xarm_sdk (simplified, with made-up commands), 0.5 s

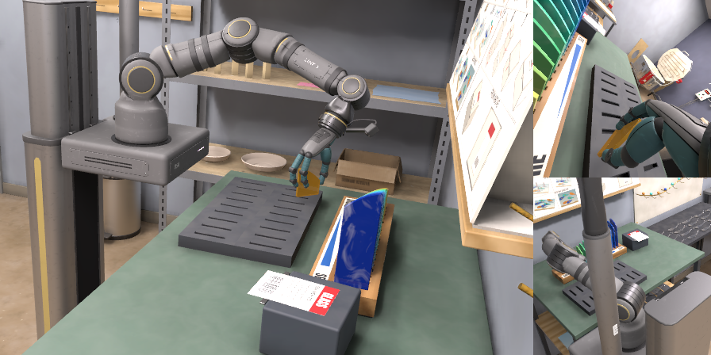R 522 -108 85, 0 0 -100, -62 -79 0, 41, tips 14 12 105, 17 58 104, 3 75 106. Base. Camera 704 -1255 498, -23 91 -34, 96 27 8
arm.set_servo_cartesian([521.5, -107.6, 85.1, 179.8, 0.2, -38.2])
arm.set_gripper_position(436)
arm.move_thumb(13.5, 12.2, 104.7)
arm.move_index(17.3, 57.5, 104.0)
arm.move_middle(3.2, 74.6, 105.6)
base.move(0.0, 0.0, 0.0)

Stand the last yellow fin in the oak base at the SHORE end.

arm.set_servo_cartesian([547.2, -87.8, 93.2, 179.8, -0.1, -9.9])
arm.set_gripper_position(282)
arm.move_thumb(11.5, 26.1, 102.7)
arm.move_index(17.4, 57.8, 104.2)
arm.move_middle(3.9, 60.4, 103.4)
base.move(0.2, 0.1, 0.0)
